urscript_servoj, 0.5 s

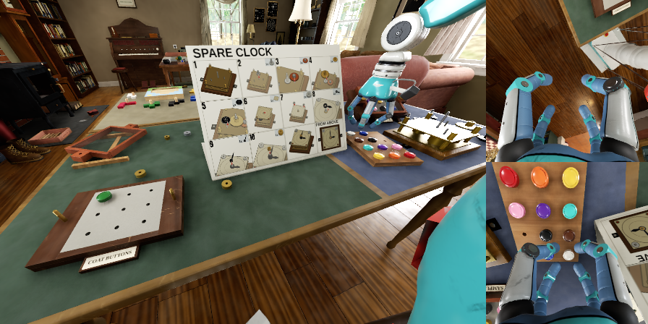R joints 35 105 -71 95 106 -53 -16, 299 -627 69, -1 1 -100, 98 20 -1, 35, tips 0 -24 123, 24 0 123, 0 24 123, -24 0 123. L joints 83 85 -55 116 -69 102 -36, 375 333 335, 0 0 -100, 0 -100 0, 61, tips 0 37 123, 37 0 123, 0 -37 123, -37 0 123. Torso joints 445. Base. Head -37 37. Camera 146 -52 272, 64 -48 -60, -60 -80 0
servoj([0.6127, 1.8334, -1.2331, 1.6597, 1.8530, -0.9302, -0.2763]) # right
rq_move(185) # right
set_thumb([0.000, -0.024, 0.123]) # right
set_index([0.024, 0.000, 0.123]) # right
set_middle([0.000, 0.024, 0.123]) # right
set_ring([-0.024, 0.000, 0.123]) # right
servoj([1.4480, 1.4775, -0.9542, 2.0307, -1.2005, 1.7868, -0.6228]) # left
rq_move(131) # left
set_thumb([0.000, 0.037, 0.123]) # left
set_index([0.037, 0.000, 0.123]) # left
set_middle([0.000, -0.037, 0.123]) # left
set_ring([-0.037, 0.000, 0.123]) # left
set_torso([0.445])
set_base([0.000, 0.000, 0.0000])
set_head([-0.6442, 0.6459])

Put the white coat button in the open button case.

servoj([0.6252, 1.7194, -1.2241, 1.5170, 1.8270, -0.9581, -0.2935]) # right
rq_move(186) # right
set_ring([-0.023, 0.000, 0.123]) # right
servoj([1.4480, 1.4768, -0.9546, 2.0298, -1.2006, 1.7875, -0.6230]) # left
rq_move(129) # left
set_index([0.038, 0.000, 0.123]) # left
set_middle([0.000, -0.038, 0.123]) # left
set_ring([-0.038, 0.000, 0.123]) # left
set_base([0.000, 0.000, 0.0005])
set_head([-0.6416, 0.6462])
